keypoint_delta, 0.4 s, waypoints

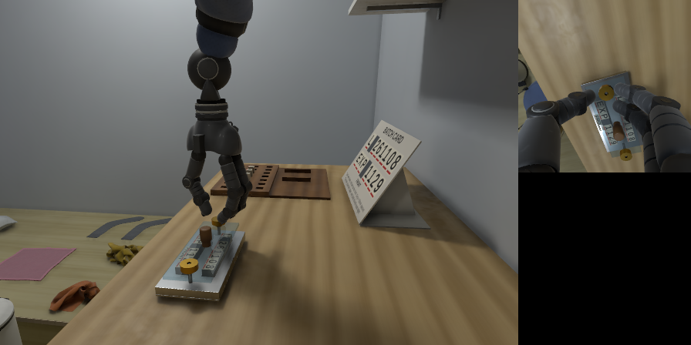R -88 246 611, 0 100 -1, 88 0 -48, 28, tips 0 -26 176, 15 24 178, -15 24 178. Base. Camera 1122, 0 27 96, 100 1 0

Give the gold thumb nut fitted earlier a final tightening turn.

R500514500504500498496500502t500501500i500500500m500500500 B500500500
